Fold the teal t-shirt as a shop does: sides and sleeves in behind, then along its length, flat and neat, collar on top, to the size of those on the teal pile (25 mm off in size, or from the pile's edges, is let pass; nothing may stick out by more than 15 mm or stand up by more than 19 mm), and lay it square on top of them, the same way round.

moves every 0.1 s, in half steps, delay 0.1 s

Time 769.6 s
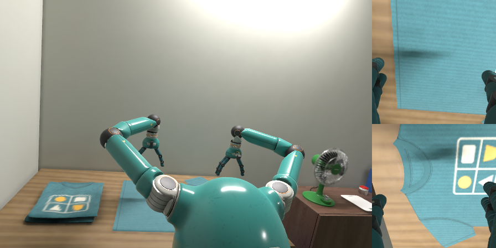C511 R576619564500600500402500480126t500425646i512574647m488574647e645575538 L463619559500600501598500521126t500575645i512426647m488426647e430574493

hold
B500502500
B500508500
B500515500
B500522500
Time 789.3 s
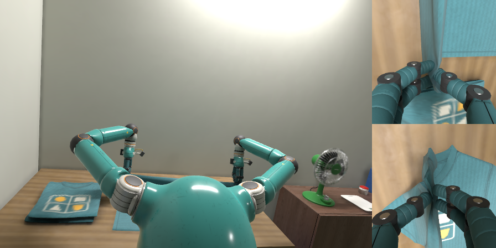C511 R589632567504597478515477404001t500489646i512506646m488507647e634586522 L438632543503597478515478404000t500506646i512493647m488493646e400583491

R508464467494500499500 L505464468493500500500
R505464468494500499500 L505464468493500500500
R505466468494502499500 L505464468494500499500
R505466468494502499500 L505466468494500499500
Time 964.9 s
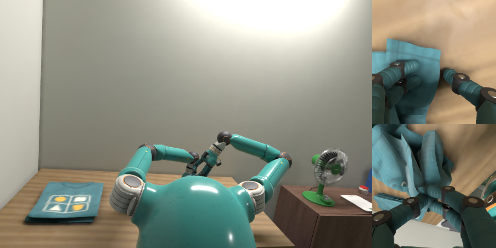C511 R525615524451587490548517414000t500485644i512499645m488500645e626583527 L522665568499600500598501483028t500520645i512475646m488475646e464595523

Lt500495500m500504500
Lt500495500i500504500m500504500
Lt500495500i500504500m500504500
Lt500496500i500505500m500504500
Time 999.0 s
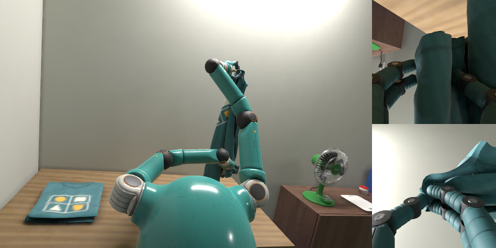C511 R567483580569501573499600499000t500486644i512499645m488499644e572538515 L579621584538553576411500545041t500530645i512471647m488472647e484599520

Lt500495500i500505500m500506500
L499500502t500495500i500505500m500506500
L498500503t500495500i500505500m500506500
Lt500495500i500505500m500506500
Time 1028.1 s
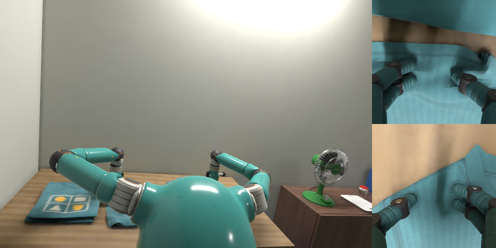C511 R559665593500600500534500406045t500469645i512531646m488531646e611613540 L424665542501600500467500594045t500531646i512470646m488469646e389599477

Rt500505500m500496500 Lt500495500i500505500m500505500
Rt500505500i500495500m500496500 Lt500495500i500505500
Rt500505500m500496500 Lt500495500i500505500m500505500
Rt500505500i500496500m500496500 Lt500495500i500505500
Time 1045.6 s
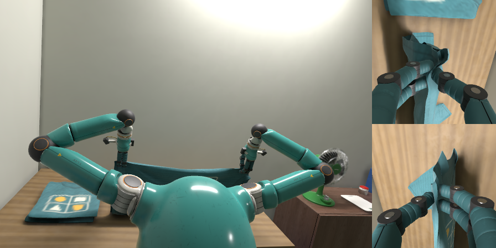C511 R584602538492593536519537409000t500493646i512511647m488511647e650578485 L439602508492593537481462591000t500503646i512491648m488488643e386578450

hold
hold
hold
hold
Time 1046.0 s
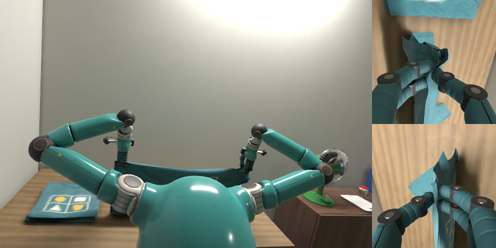C511 R584602538492593536519537409000t500493646i512511647m488511647e650578485 L439602508492593537481462591000t500503646i512491648m488488643e386578450

hold
hold
hold
hold
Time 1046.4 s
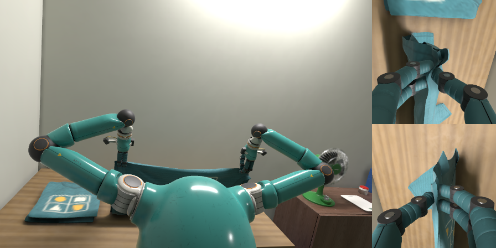C511 R584602538492593537519537409000t500493646i512510647m488511647e650578485 L439602508492593537481462591000t500503646i512491648m488488643e386578450

hold
hold
hold
hold
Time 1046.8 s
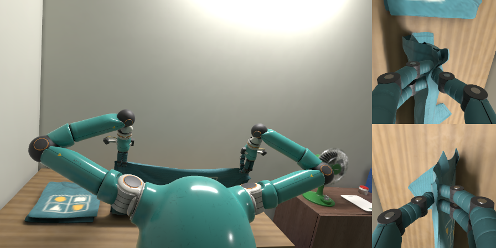C511 R584602538492593537519537409000t500493646i512510647m488511647e650578485 L439602508492593537481462591000t500503646i512491648m488488643e386578450

hold
hold
hold
hold
L499500502498500499500
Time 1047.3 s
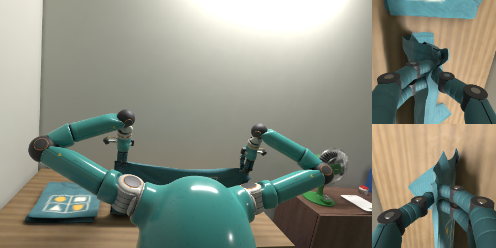C511 R584602538492593536519537409000t500493646i512510647m488511647e650578485 L439602508492593537481462591000t500503646i512491648m488488643e386578450

R497504510498500499500 L498506511
R493512519 L498512520497502498500
R493516524496500500500 L495514525496502500500e501498510
R495516525496502500500 L494516526496500500500
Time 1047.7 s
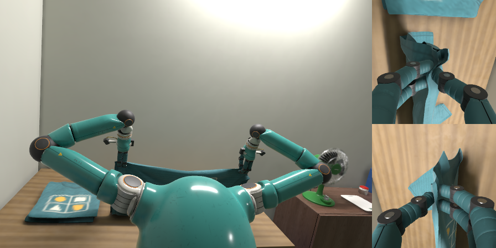C511 R584604541493593535519536409000t500493646i512510647m488511647e649579488 L439604511493593535482464592000t500503646i512491648m488488643e386578451

R494518529496500500500 L495518527494500499500
R493520531494500499500 L494522529494500499500
R492522533494500499500 L492522533495500497500
R492524533494500499500 L492524533494500499500
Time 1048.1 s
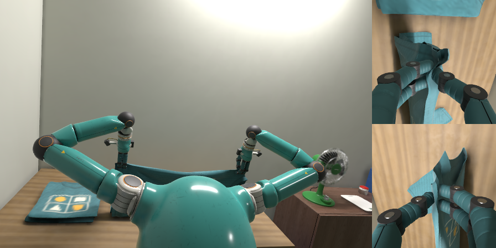C511 R582608547493595531519532407000t500493646i512511647m488511647e648581495 L438608517494595531481469593000t500503646i512491648m488488643e386579455

R492526533494500499500 L492526533494500499500
R492528533492500498500 L491526534494500499500
R493530535492500498500 L491530534492500498500
R492532537492500498500e485512533 L493532535492500498500
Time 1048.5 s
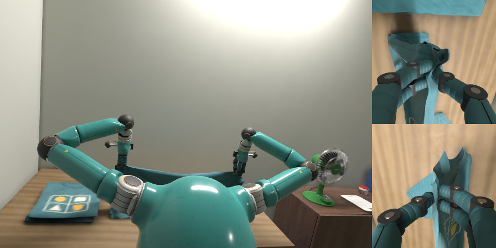C511 R581614554495597525519526405000t500493646i512511647m488511647e645584503 L436614525495597525481474595000t500503646i512491648m488488643e387581461

R491534534492500498500 L493534535492500498500
R491534534492500498500 L493536535491500499500
R493536535490500497500 L493536535489500498500
R492538537489500498500 L492538537489500498500
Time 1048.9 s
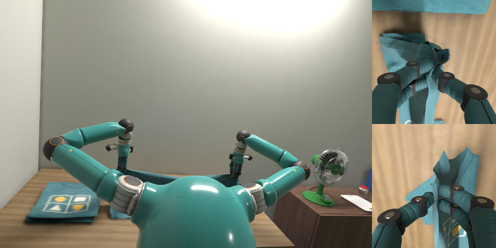C511 R579623563497598517520518404000t500494646i512511647m488511647e640589513 L434623533497599517481483597000t500503646i512491648m488488643e388584469

R492540537489500498500 L490538536490500497500e509508528
R493538535490500497500 L491540534492500498500
R493536535492500498500 L493538535492500498500
R493538535491500499500 L493538535489500498500
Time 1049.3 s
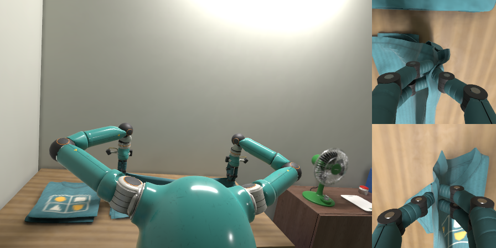C511 R578631570498599510520510403000t500494646i512511647m488511647e637593519 L433631540498599510480490598000t500503646i512491648m488488643e390586474

R490538536491500499500 L493536535489500498500
R491538534490500497500 L493536535492500498500
R493536535490500497500 L491536534492500498500t500477486i500523489
R491534534492500498500 L491536534492500498500
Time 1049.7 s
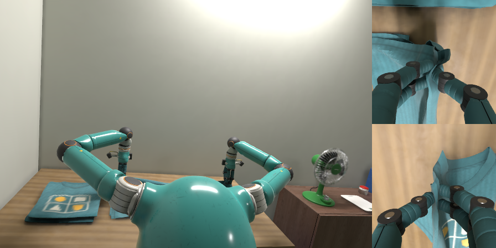C511 R576640579500600501520501402000t500494646i512511647m488511647e629599528 L431640549500600501480499598000t500503646i512491648m488488643e394591484

R492534533492500498500e472510523 L492534533491500499500
R493534531492500498500e470512524 L493534531491500499500
R493532531494500499500e470516524 L493530531494500499500
R494532529494500499500 L493530531494500499500
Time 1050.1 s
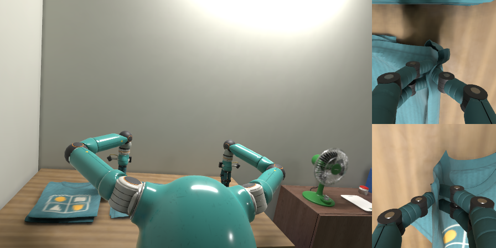C511 R574648586501600495520495402000t500494646i512511647m488511647e623603533 L430647556501600495480505598000t500503646i512491648m488488643e398595491

R495528527494500499500 L495530527494500499500
R494524526494500499500 L495526527494500499500
R493526524494500499500 L495526525494500499500
R494524522494500499500 L494524522496500500500
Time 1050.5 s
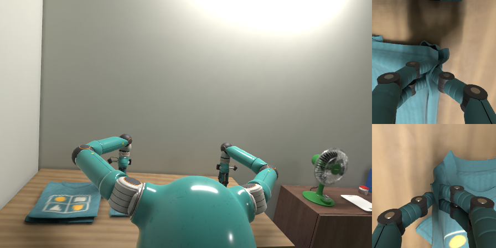C511 R573654591502599490520489403000t500494646i512511647m488511647e616606537 L428654562503599489481511597000t500503646i512491648m488488643e402599498

R495520520 L496520519496500500500
R497518517497500498500 L497516517
L498510508498500499500
L499504502
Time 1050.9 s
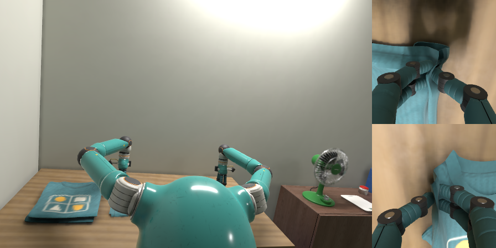C511 R572657595503599486520486403000t500494646i512511647m488511647e612608540 L428657565503599486481514597000t500503646i512491648m488488643e405601501

R500500500
hold
hold
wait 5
R500502504497502501500 L500502504499498502500
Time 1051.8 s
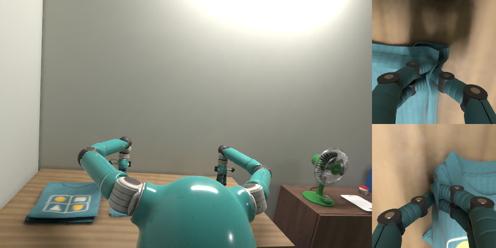C511 R572657595503599487520486403000t500494646i512511647m488511647e612608540 L428657565503599486481514597000t500503646i512491648m488488643e405601501

R499506509 L497502510497498501500
R497508512496500500500 L497504512
R496506514 L497506512496500500500
R495506516496500500500 L496508514
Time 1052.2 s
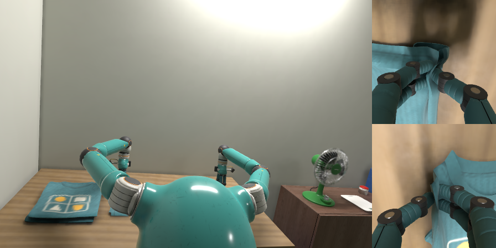C511 R572658596503599484520484403000t500494646i512511647m488511647e609608541 L427658566503599485480515597000t500503646i512491648m488488643e407601503

R497506517 L497506517498500499500
R497508517497500498500 L496506519497500498500
R497506517497500498500 L496506519496500500500
R496506519497500498500 L497506517497500501500
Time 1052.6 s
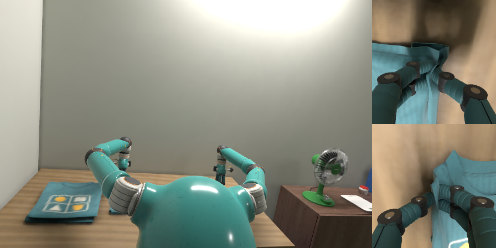C511 R571660600503598481520481404000t500494646i512511647m488511647e602609544 L426660570504598481480519596000t500503646i512491648m488488643e413603508

R497504517 L497506517497500501500
R496504514498500499500 L495506516
R498504515498500499500 L496504514497500501500
R496504514498500499500 L497502512
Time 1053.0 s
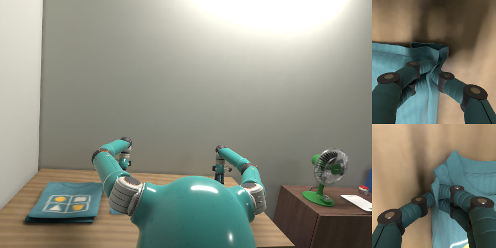C511 R571661603504598479519479404000t500494646i512511647m488511647e595609546 L426661574504598479480521596000t500503646i512491648m488488643e419604512

R497502510498500499500 L498500511498500499500
L499500506
R499500502
hold
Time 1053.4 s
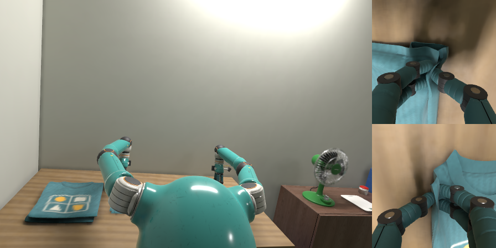C511 R570661605504597478519478404000t500494646i512511647m488511647e591609547 L426661575504597478480522595000t500503646i512491648m488488643e422604513

hold
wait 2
R501500503502500501500i500482491 L499500502502500501500t500478487
R499500506503498502500t500512492i500491495m500490495 L499502506504502500500t500490493i500512494m500499500
R499500506503498502500t500490499i500508499m500508499 L499502506504502500500t500513499i500492498m500488502
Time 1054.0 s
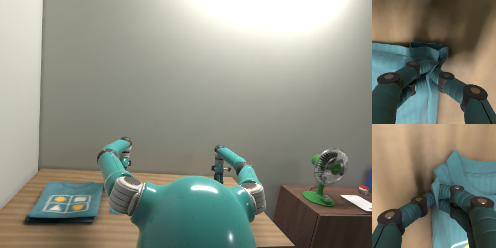C511 R570661606504598479519479404000t500494646i512511647m488511647e591609547 L425661576504598479480521596000t500503646i512491648m488488643e421604513

R499500506504500500500t500478500i500519500m500519500 L499500506504500500500t500527500i500484499m500480503
R499498506504500500500t500477500i500522500m500522500 L499498506504500500500t500528501i500475500m500480503
R499498506503500502500t500477500i500518500m500519500 L499498506504500500500t500524500i500479500
R499500506503500502500t500488500i500509500m500509500 L499500506504500500500t500511500i500488500m500494501
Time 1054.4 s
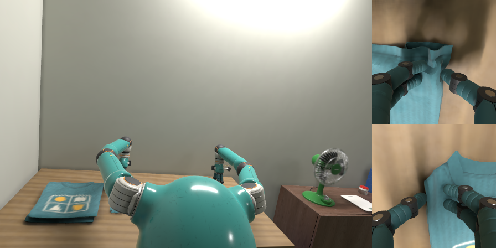C511 R570661607504598482520481404030t500477646i512525647m488524647e592609547 L425661577504598482480519596031t500523646i512479647m488472646e421604513

R500500504504500500500i500503500 L500500504504500500500m500499500
R500500504504500500500 L500500504503500502500
R499498506504500500500 L499498506503500502500
R499500506504500500500 L499498506504500500500
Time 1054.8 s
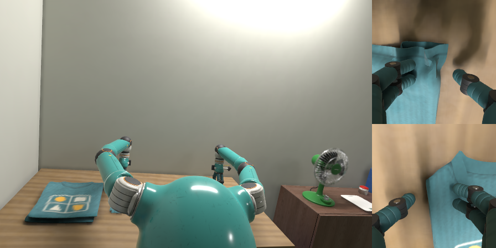C511 R570661608503599485520484403050t500466645i512533647m488533647e593609546 L425661578503599485480515597050t500534646i512467647m488467647e420604512

R497500505506500501500 L499500506506500501500
R500500504 L497500505
R500498504503500502500 L499498506504500500500
R498490503 L500490504
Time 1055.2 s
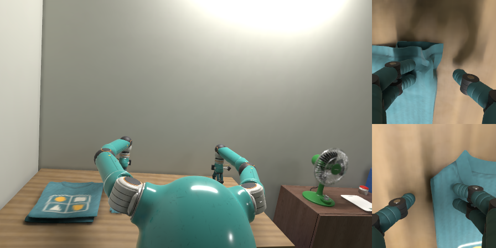C511 R570661610502599489520488403050t500466645i512533647m488533647e594609546 L424661580502599489480512597050t500534646i512467647m488467647e419604512

R499482497 L500482500
R497476494 L504476500
R495474492 L507476500
R494474490500502500500 L510474499
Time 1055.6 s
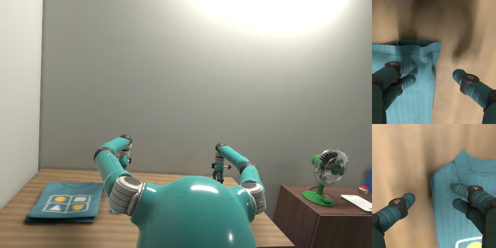C511 R569657609502599489521489403050t500466645i512533647m488533647e596607546 L425657580502599490480510597050t500534646i512467647m488467647e419601512

R492472486500506500500 L512472500500504500500
R490472482500514500500 L516472500500514500500
R487472479503522499500e526484492 L521474501501524498500
R485474475503526499500 L523474500501528498500
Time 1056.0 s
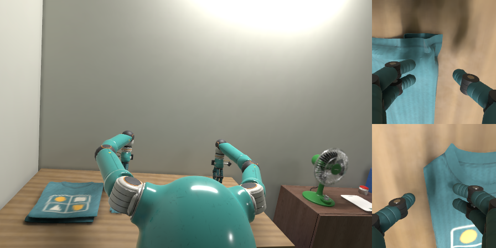C511 R567651606501599490515490402050t500466645i512533647m488533647e598605545 L427651580502599490485510598050t500534646i512467647m488467647e420599512

R481474470502528501500 L528474500501528498500
R476474465502530501500 L534474501501530498500
R474476461501530498500 L537476501501530498500
R470480457500530500500 L539478500502530497500
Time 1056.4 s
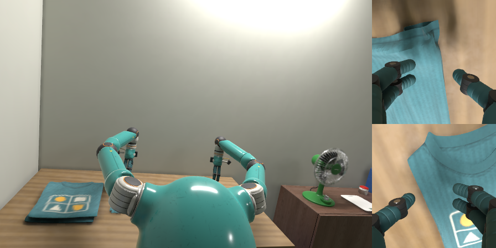C511 R563646600499600492494492400050t500466645i512533647m488533647e604603543 L434646580501600490507510599050t500534646i512467647m488467647e421596512

R468480456502532501500 L544480500502530497500
R464482451503532499500e516490493 L549482499501530498500
R461484447503530499500e514476492 L554484499501530498500
R458486445502530501500e510482494 L556488500501530498500
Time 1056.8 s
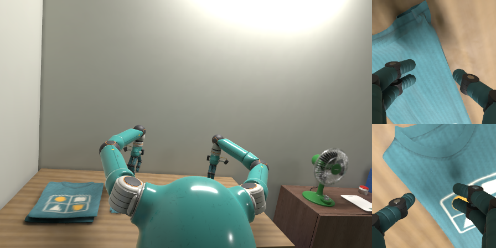C511 R555641590499600494471494405050t500466645i512533647m488533647e608601541 L443641580500600491530508595050t500534646i512467647m488467647e424594514

R456488444500532500500e504492498 L557490501500530496500
R456492444500532500500e497494501 L558492499500530496500
R452490444502530501500 L560488500502530497500
R452496444502530501500 L563496500501530498500
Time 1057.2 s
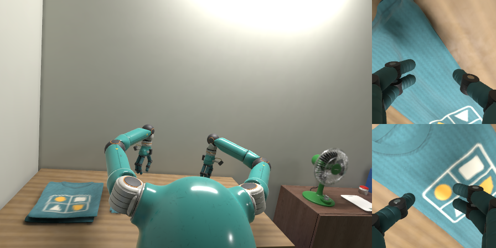C511 R545638577498600497447496415050t500466645i512533647m488533647e609598541 L458638580501600492553506584050t500534646i512467647m488467647e431593517

R452498444502528501500 L562500502501530498500
R453500447502528501500 L560500500501528498500
R452502448500528500500 L558502499502526497500
R453504449500528500500 L557504498502526497500
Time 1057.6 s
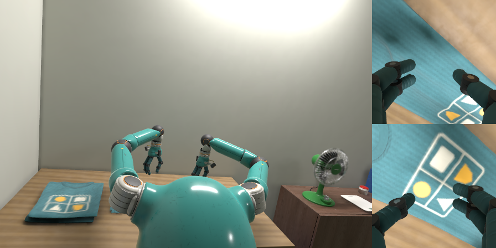C511 R534638565497600500430498429050t500466645i512533647m488533647e604598543 L471638580500600493571505571050t500534646i512467647m488467647e438593519

R454506452502526501500 L554506499501526498500
R455506458502526501500 L553506501501526498500
R458508461500526500500e467494509 L548508501501526498500
R460510465500524500500 L544510500501524498500
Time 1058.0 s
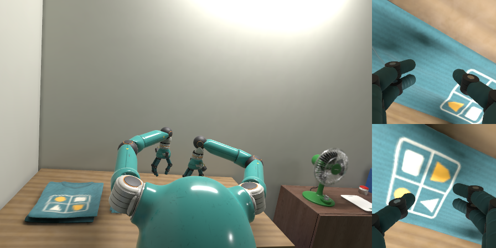C511 R525639556497600502418498442050t500466645i512533647m488533647e599598544 L482639580500600493582504557050t500534646i512467647m488467647e443593521

R463510469502522501500 L539512500501522498500
R465512473502522501500 L538512499501520498500
R468512476502522501500 L535512500501520498500
R472512481501520498500 L529512498501520498500
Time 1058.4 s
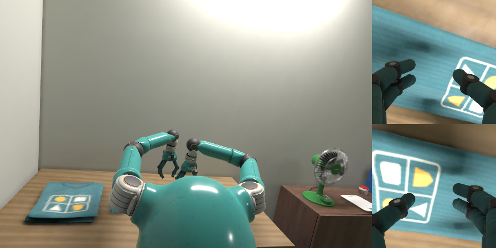C511 R516642549497600503409499458050t500466645i512533647m488533647e592597546 L491642580500600494591502542050t500534646i512467647m488467647e449594522

R474512485501518498500 L526512499501518498500
R475512488502516501500 L522512499501516498500
R478510490502514501500 L519512499501516498500
R482510494500514500500 L514512499501514498500
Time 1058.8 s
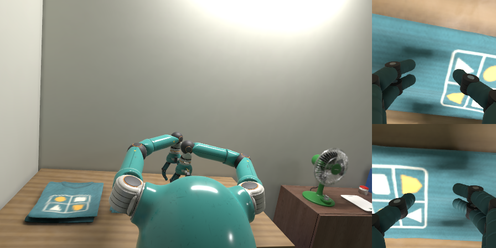C511 R510644545498600505404500471050t500466645i512533647m488533647e585598547 L497644579501600494596501529050t500534646i512467647m488467647e453596523

R486510496500512500500 L512510500501512498500
R492506498 L507506500
R497502501500502500500
hold
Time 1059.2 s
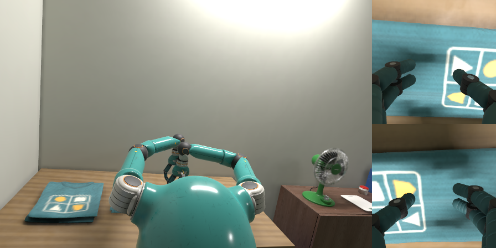C511 R507646544499600505402500479050t500466645i512533647m488533647e582599548 L499646579501600495598500520050t500534646i512467647m488467647e454597523

hold
R497508501 L498508499
R496518500502500501500 L497518498
R495528501 L495528497
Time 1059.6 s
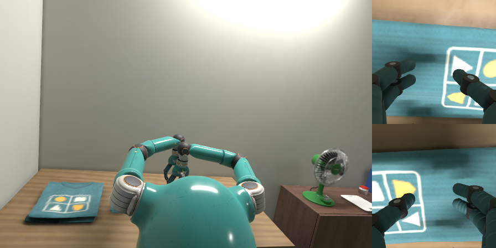C511 R507647545499600505402500479050t500466645i512533647m488533647e582599548 L499647579501600495598500520050t500534646i512467647m488467647e454597523

R495530501 L496532495
R494534503 L495534497
R494534503 L495532497
R494534503e497512501 L495534497498500499500
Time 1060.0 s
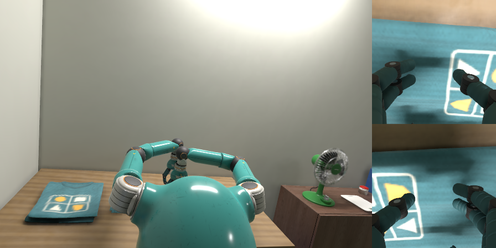C511 R505654545499600506402500479050t500466645i512533647m488533647e581604548 L498654578501600495598500520050t500534646i512467647m488467647e451602523

R492532502 L496532495
R493528500 L498528496
R496522500 L497522498
R499512502 L498512499
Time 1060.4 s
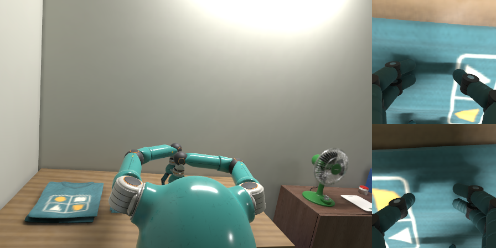C511 R504660546499600506402500479050t500466645i512533647m488533647e580606548 L497660578501600494598500520050t500534646i512467647m488467647e450605523

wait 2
R500500500
hold
R500504500 L500502500
R500506500 L500506500
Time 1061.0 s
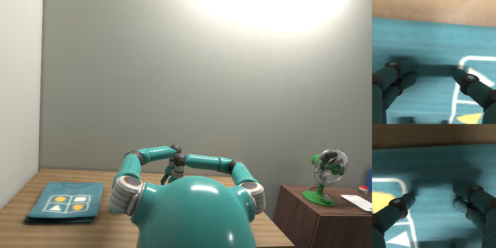C511 R504662546499600506402500479050t500466645i512533647m488533647e579607548 L497662578501600494598500520050t500534646i512467647m488467647e449606523

R500508500 L500506500
R500508500 L500506500
R500508500 L500506500
R500506500 L501508498
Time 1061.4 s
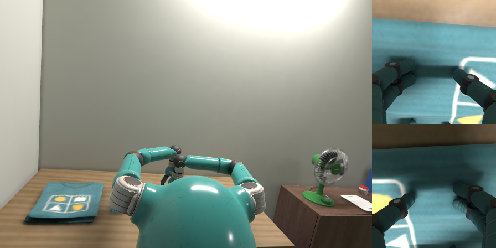C511 R504664546499600506402500479050t500466645i512533647m488533647e580608548 L497663578501600494598500520050t500534646i512467647m488467647e449606523

R500506500 L501508498
R500508500 L500506500
R499508502 L500506500
R499508502 L500508500
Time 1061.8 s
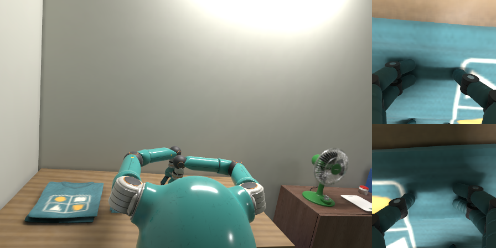C511 R504665546499600506402500479050t500466645i512533646m488533647e580609548 L497664577501600494598500520050t500534646i512467647m488467647e449607523

R500508500500502500500t500501500
Rt500501500
hold
Ri500501501
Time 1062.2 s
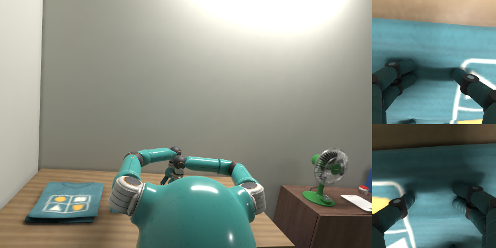C511 R503665546498600506402499480050t500465645i512532646m488533647e580609548 L497665577501600495598500520050t500534646i512467646m488467647e449607523

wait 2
R502508501t500505500i500496501m500495500 Lt500495500i500505500m500505500
R505508503 L503508499
R507506504t500505500i500495500 L506508501t500495500m500505500
R508508502t500505500i500495500m500495500 L508506502t500495500i500504500m500505500
R508508502t500505500i500495500m500495500 L508506502t500495500i500504501m500505500
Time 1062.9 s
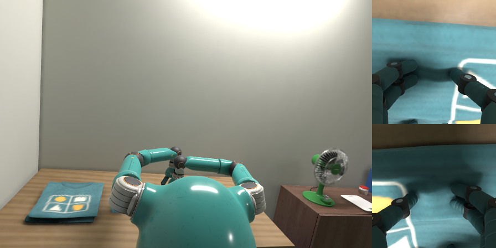C511 R504665546498600506402499480043t500469646i512530647m488529647e580609548 L498665578501600495598500520043t500530646i512470646m488471647e450607523

R508508502t500505500i500495500m500495500 L506508501t500495500i500504501m500505500
R508508502t500505500i500495500m500495500 L506508501t500495500i500504501m500506500
R508508502t500505500i500495500m500495500 L506508501t500495500i500505500m500506500
R510508503t500505500m500495500 L508508502t500495500i500505500m500506500
